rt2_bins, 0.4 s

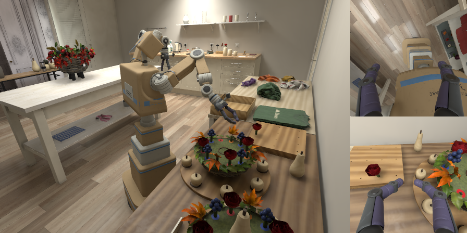R 284 -642 159, 28 -75 -59, -93 -35 1, 23, tips 0 -20 146, 0 20 147. L 251 131 315, 0 0 -100, 0 -100 0, 126, tips 0 75 146, 0 -74 147. Base. Camera -472 -1350 648, 43 80 -42, 87 -49 -4

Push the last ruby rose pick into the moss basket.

0 201 129 99 123 125 202 209 128 128 128 128 128 128 128 128 128 128 128 128 0 128 128 128 128 128 128 128 128 128
